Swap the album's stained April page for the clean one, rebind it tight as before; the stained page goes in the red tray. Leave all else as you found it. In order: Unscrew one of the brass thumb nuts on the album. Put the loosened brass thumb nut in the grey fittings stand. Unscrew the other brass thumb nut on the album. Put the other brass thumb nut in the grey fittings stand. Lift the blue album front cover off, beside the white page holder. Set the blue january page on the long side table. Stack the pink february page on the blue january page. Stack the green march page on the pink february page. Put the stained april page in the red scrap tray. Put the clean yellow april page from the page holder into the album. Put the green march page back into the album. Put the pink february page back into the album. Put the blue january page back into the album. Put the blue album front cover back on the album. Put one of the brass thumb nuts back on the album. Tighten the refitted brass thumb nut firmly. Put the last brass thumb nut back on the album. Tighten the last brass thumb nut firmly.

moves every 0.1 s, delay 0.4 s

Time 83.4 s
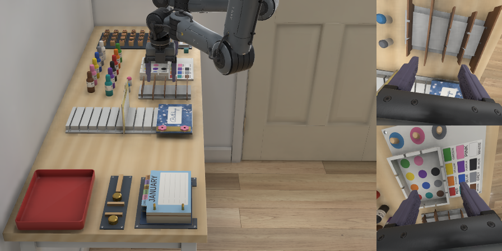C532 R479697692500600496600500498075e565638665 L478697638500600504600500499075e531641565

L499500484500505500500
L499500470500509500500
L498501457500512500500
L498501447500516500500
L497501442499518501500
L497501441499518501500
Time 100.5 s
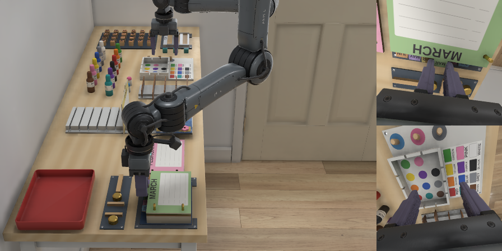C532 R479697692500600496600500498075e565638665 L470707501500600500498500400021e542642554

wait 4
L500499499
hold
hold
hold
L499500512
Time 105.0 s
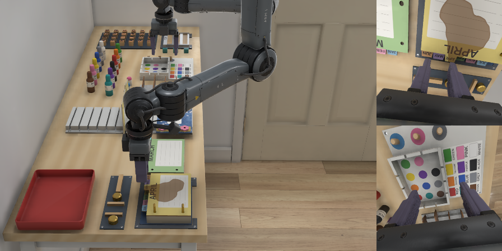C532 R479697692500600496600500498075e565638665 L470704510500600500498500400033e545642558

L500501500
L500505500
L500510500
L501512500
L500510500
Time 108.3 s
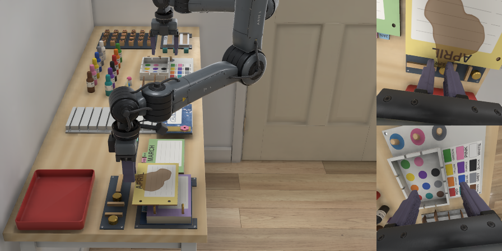C532 R479697692500600496600500498075e565638665 L460701507500600500499500400021e537642554

L451499500
L451500500
L451500500500499501500
L452499500
L455499500
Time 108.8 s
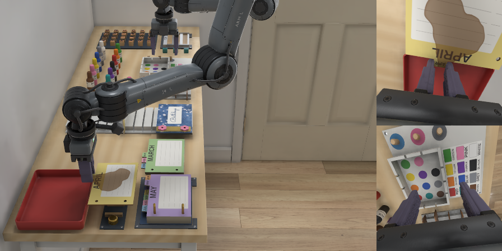C532 R479697692500600496600500498075e565638665 L432701507501600500500500400021e517638542

L461501500
L476508500
L491514500
L499511501
L500503501
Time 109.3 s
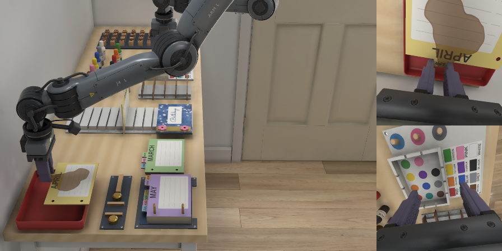C532 R479697692500600496600500498075e565638665 L406701507500600500500500400021e492625533

hold
hold
hold
hold
L499507501500500505500
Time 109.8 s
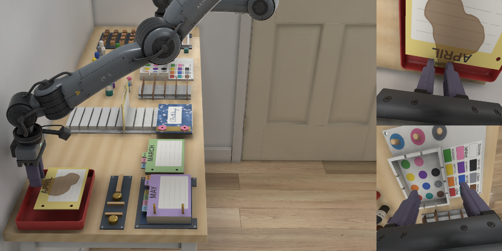C532 R479697692500600496600500498075e565638665 L401705507500600500500500400021e482616531

L498513501500500510500
L500518501500500507500
L499518500
L497513499
L500509499499500500512
L501505500
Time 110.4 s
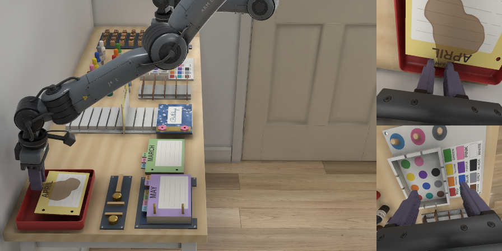C532 R479697692500600496600500498075e565638665 L401709508491600500500500400021e485620532

hold
hold
hold
L501501500
hold
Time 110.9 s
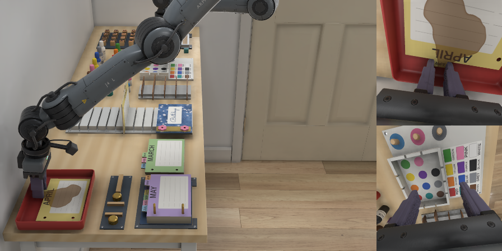C532 R479697692500600496600500498075e565638665 L401715507491600499500499400021e481616531

L500500500
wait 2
L500488500
L500475501501500501500
L502468502501500503500
L505467505500500504500
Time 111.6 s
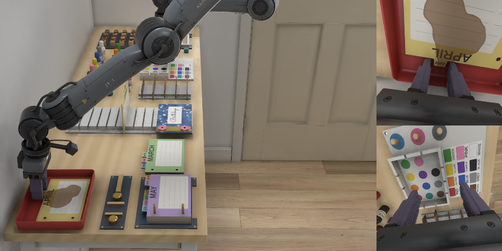C532 R479697692500600496600500498075e565638665 L401715507490600499500499400033e482616531

L515476513500500505500
L526487523500500506500
L534494529500500506500
L536495532500500506500
L537494532500500507500
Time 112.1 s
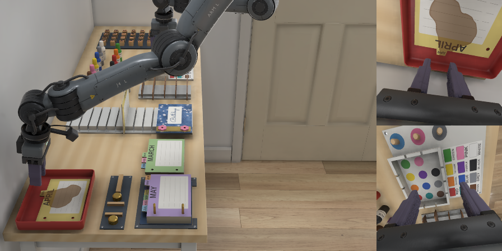C532 R479697692500600496600500498075e565638665 L402702509486599500500500400033e493626534

L537494532501501507500
L537495533501501506500
L536494533500500506500
L537494532500500507500
L537494532500500507500
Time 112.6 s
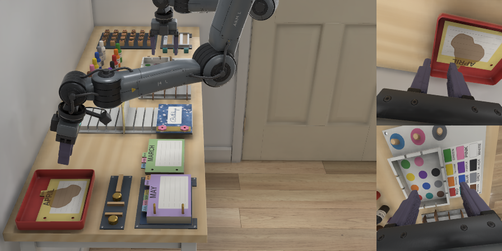C532 R479697692500600496600500498075e565638665 L419697524475597500500499400033e520640548

L536494532500500507500
L535494532500501507500
L533494534500501507500
L529494537501500508500
L522495541501500513500
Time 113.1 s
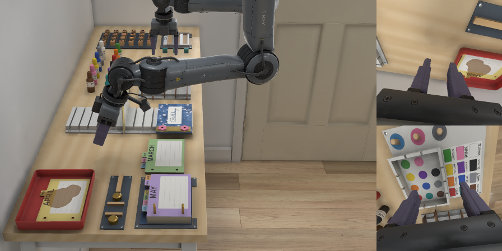C532 R479697692500600496600500498075e565638665 L440693542462593500499500400033e550641555

L516495544500501519500
L509494544500500525500
L502493546500499529500
L497491548500500531500
L495490549500500532500
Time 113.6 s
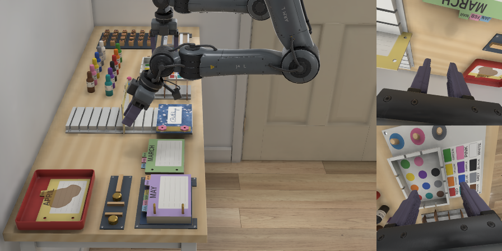C532 R479697692500600496600500498075e565638665 L457690562447585501499500400033e573634541

L495490548501500532500
L496490546501500529500
L498492535500500522500
L499494523500500515500
L499497510500500508500
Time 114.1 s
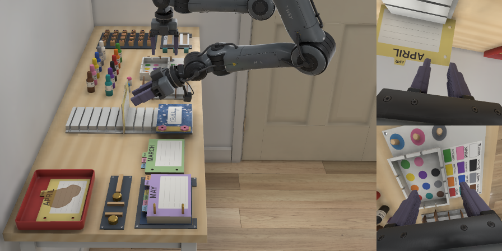C532 R479697692500600496600500498075e565638665 L458686588411545501499500400033e581631549

hold
hold
hold
L494501502
L488502504
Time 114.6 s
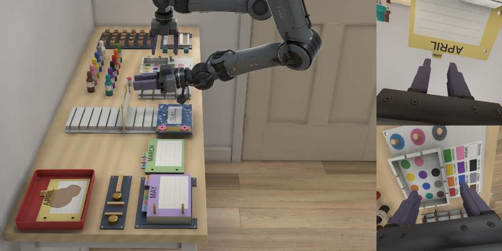C532 R479697692500600496600500498075e565638665 L458682605401511501499500400033e575633560

L486502504
L488502503
L490502501
L492502500
L495501500
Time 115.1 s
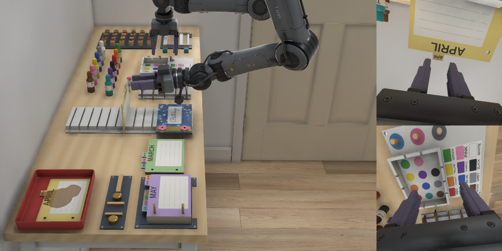C532 R479697692500600496600500498075e565638665 L455683605401510501499500400033e573634562

hold
hold
L500500500500501500467
hold
hold
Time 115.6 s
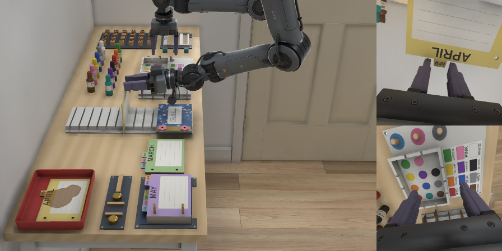C532 R479697692500600496600500498075e565638665 L450684606401510501499500400033e569636563

hold
hold
hold
hold
hold
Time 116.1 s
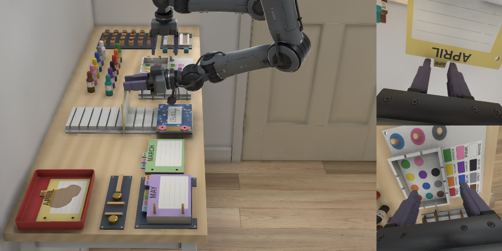C532 R479697692500600496600500498075e565638665 L450684606401510502498500400027e569636563

L500490500
L500480500
L501477498500499495500
L501481495500499488500
L503493485500500482500
L506505472500501478500
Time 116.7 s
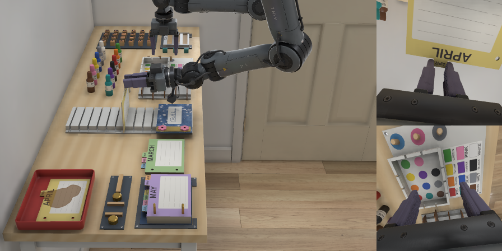C532 R479697692500600496600500498075e565638665 L450681606401511502498500400021e569636562

L509513462500501474500
L510517456499500470500
L511517454499500468500
L513517454500500467500
L514516454500500467500
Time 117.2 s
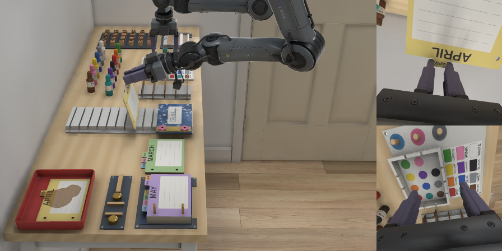C532 R479697692500600496600500498075e565638665 L452677597409540502498500400021e577633557

L514515454500500467500
L515515454499499467500
L515514453499499468500
L512513451500500475500
L510512452500500483500
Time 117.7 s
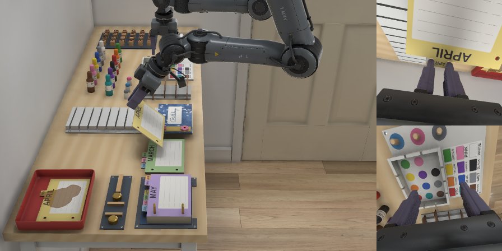C532 R479697692500600496600500498075e565638665 L459686571448585501498500400021e574634550

L510513452500500488500
L509513450500500490500
L508513450500500491500
L508512451499500491500
L508512450499500491500
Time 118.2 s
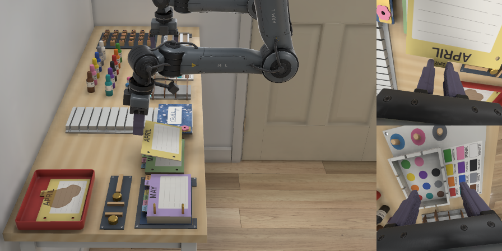C532 R479697692500600496600500498075e565638665 L465692545491600501498500400021e560639553

L506511452499500493500
L503509462500500496500
L501507473
L500504486
hold
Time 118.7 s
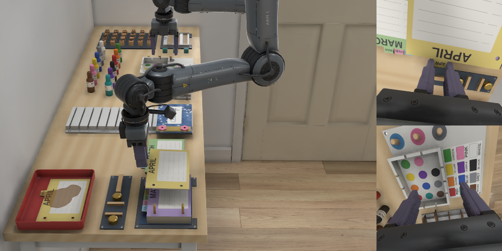C532 R479697692500600496600500498075e565638665 L470699517508600501498501400021e549641552

hold
hold
L501500500
L501501500
L501503500
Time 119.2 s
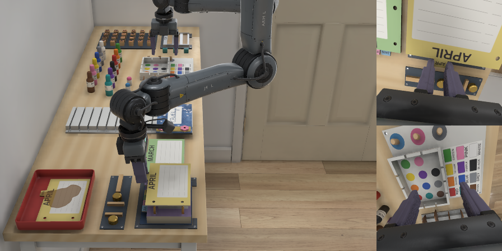C532 R479697692500600496600500498075e565638665 L470702507511599501498501400021e544642549

L500504500
L500504500
L500504500
hold
hold
hold
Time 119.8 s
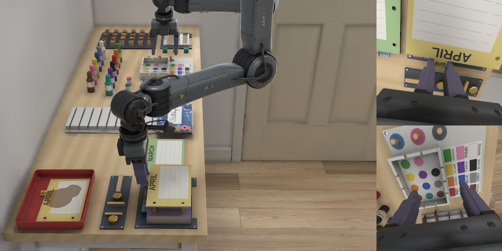C532 R479697692500600496600500498075e565638665 L471703507511599501498501400021e544642549

L500507500
L500514501
L500514501
L500511500500500500512
L500506500
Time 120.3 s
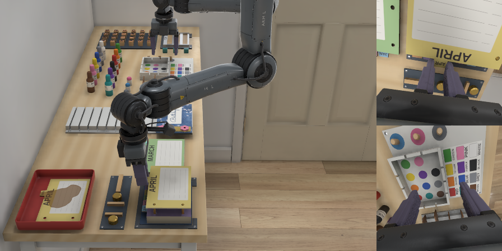C532 R479697692500600496600500498075e565638665 L471704507511599501498501400021e544642549

L500502500
hold
hold
hold
hold
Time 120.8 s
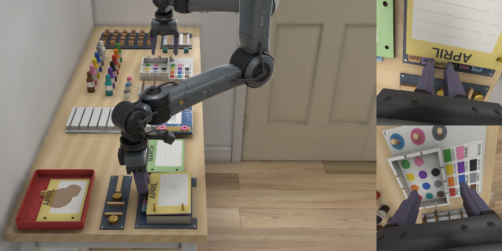C532 R479697692500600496600500498075e565638665 L471710507511599501498501400021e542642550

hold
L500489500
L500479501
L499482508499500501500
L498490518500500502500
L497497533500500502500
L495499543500500502500
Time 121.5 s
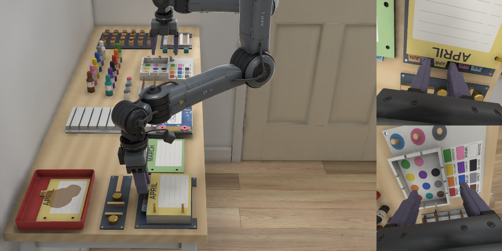C532 R479697692500600496600500498075e565638665 L471708507511599500498501400033e543642550

L495500547500500503500
L495500549500500503500
L495500550501500503500
L495500547501500503500
L495504540500500502500
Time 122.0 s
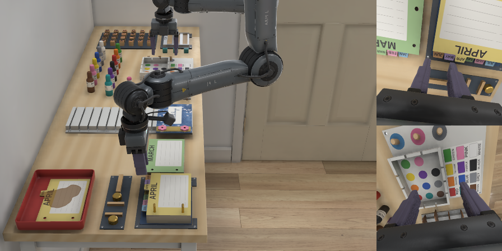C532 R479697692500600496600500498075e565638665 L469703521508600500498500400033e549641552

L497510530500500502500
L498516518501500502500
L499519507
L500513501500500501500
L500504499
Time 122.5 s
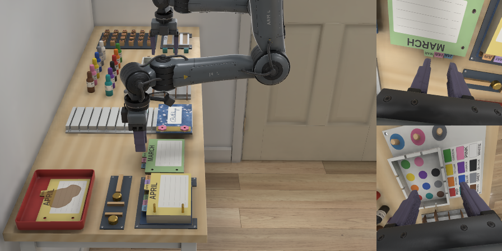C532 R479697692500600496600500498075e565638665 L467704546502600500498500400033e554640552

hold
hold
L500505500
L500510500
L500511500
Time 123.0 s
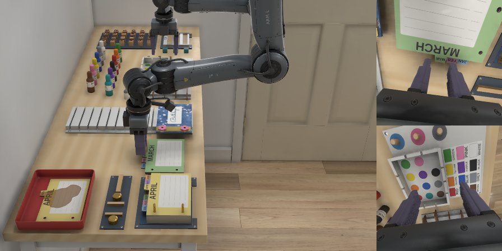C532 R479697692500600496600500498075e565638665 L466710551500600500498500400033e554640555

L500510500
hold
hold
L499500500
L500500500500500500467
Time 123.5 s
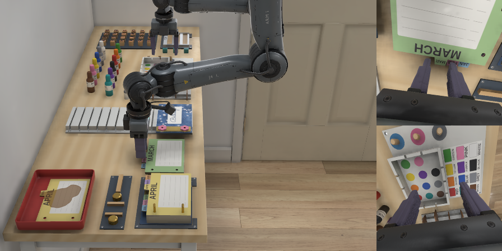C532 R479697692500600496600500498075e565638665 L466714551500600500498500400033e554640557

L500500500
hold
hold
hold
hold
hold
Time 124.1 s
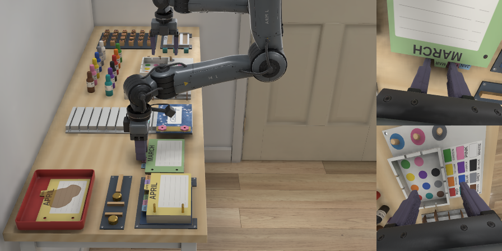C532 R479697692500600496600500498075e565638665 L466715551500600500498500400033e553641557

hold
L500492500
L500483499
L500474496
L501470492
L502478478
L504489464
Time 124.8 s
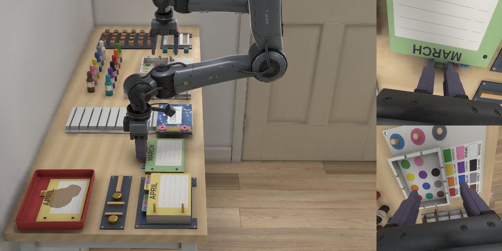C532 R479697692500600496600500498075e565638665 L466714551500600500498500400021e554640557

L505495456
L505498451
L505499449
L505499450
L505499450
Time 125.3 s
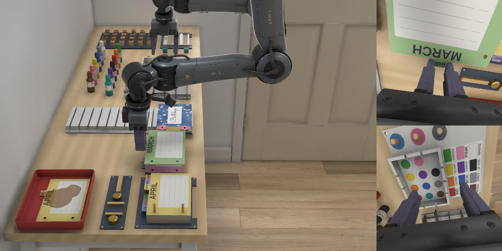C532 R479697692500600496600500498075e565638665 L467702541500600500498500400021e556640554

L504500452
L502500462
L501501473
L501501486
L500500495
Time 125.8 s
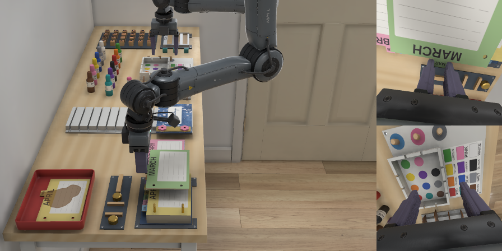C532 R479697692500600496600500498075e565638665 L470701514500600500498500400021e548641558

hold
hold
hold
L500501500
L500503500
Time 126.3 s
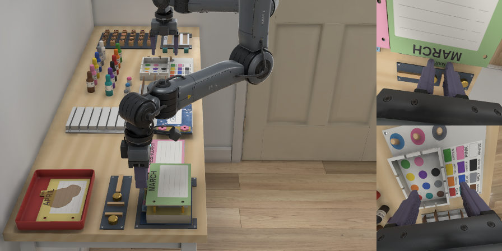C532 R479697692500600496600500498075e565638665 L470702501500600500498500400021e542642555

L500504500
L500504500
L500504500
hold
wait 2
L500506500
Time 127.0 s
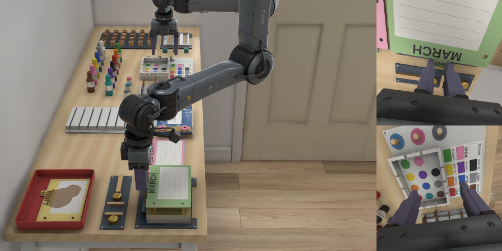C532 R479697692500600496600500498075e565638665 L470703501500600500498500400021e542642555

L500513500
L500513500
L500510500500500500512
L500505500
hold
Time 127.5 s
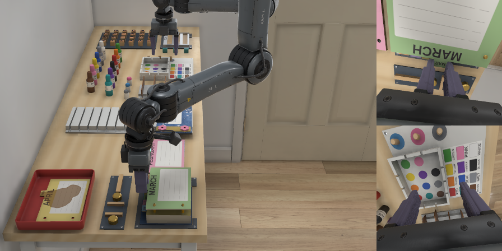C532 R479697692500600496600500498075e565638665 L470706501500600500498500400021e542642555

hold
hold
hold
L500500500
hold
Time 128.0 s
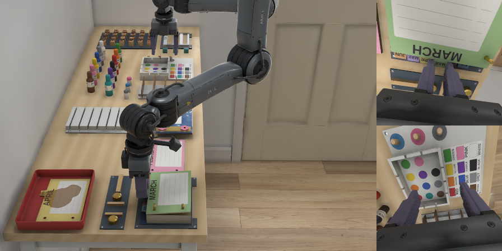C532 R479697692500600496600500498075e565638665 L470709501500600500498500400026e541642556

hold
L500490500
L500480502
L499484509
L498493520
L497498534
L495499544
L495500549
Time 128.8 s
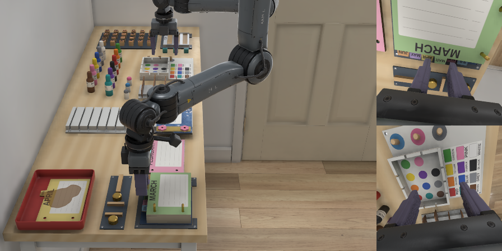C532 R479697692500600496600500498075e565638665 L470705501500600500498500400033e542642555

L495500550
L495500549
L494500547
L495505540
L497512530
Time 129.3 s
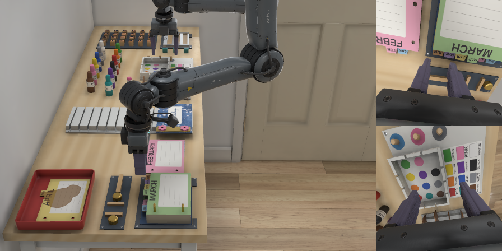C532 R479697692500600496600500498075e565638665 L468703521500600499498499400033e551641557

L499518517
L499520505
L500513500
L500504500
hold
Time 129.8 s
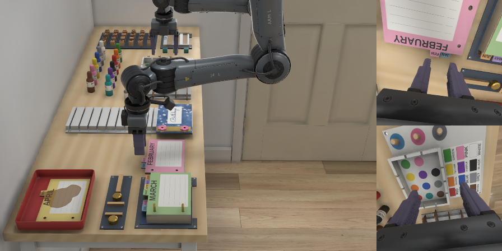C532 R479697692500600496600500498075e565638665 L466705544501600499498499400033e555640554

hold
L500505500e496500507
L500510500e495500509
L499511501e497500506
L500510500500500500500
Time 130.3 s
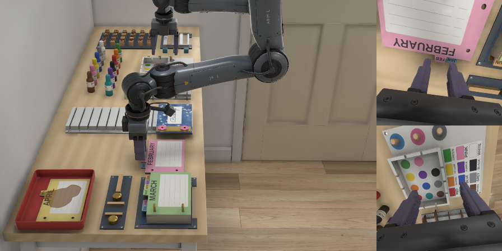C532 R479697692500600496600500498075e565638665 L466711545500600500498500400033e554640556

L500506499
hold
hold
L500500500500500500467
hold
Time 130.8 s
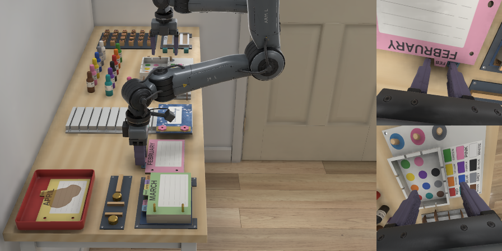C532 R479697692500600496600500498075e565638665 L466716545500600500498500400033e552640559

hold
hold
hold
hold
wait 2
L500492500
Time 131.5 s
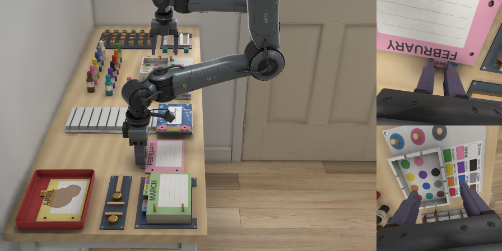C532 R479697692500600496600500498075e565638665 L466716545500600500498500400021e552640559

L500482500
L500473497
L501469492
L502476478
L504488463
L505495455
L505497451
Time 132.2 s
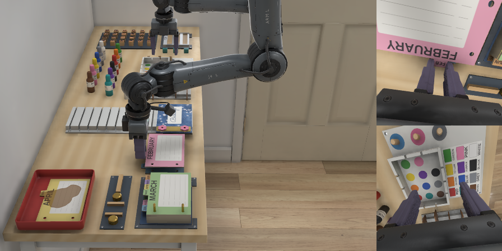C532 R479697692500600496600500498075e565638665 L466709545500600500498500400021e553640556

L505498449
L505499449
L505499450
L504500452
L502500460
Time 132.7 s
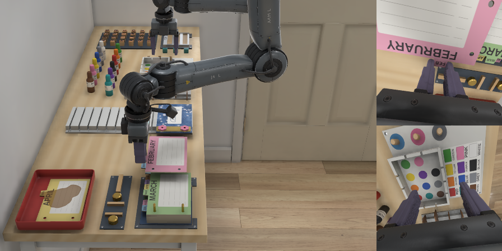C532 R479697692500600496600500498075e565638665 L468701525500600501498501400021e551641557

L500500472
L500501485
hold
hold
hold
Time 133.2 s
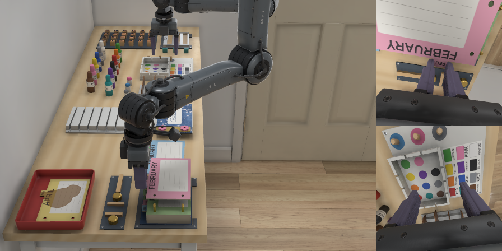C532 R479697692500600496600500498075e565638665 L470701499500600501498501400021e541642554

L500500500
L500501500
L500503501
L500505501
L500506500
L500505500
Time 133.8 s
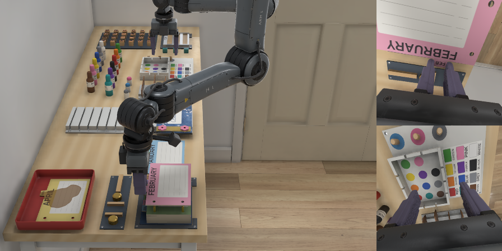C532 R479697692500600496600500498075e565638665 L470701495500600500498500400021e539642553

hold
hold
hold
L500506500
L500511500
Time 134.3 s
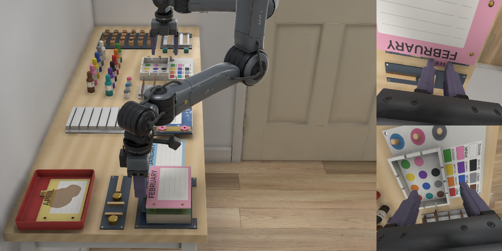C532 R479697692500600496600500498075e565638665 L470704495500600500498500400021e539642553

L500510500
L500507500500499500512
L500505500
L500502500500500500500
hold
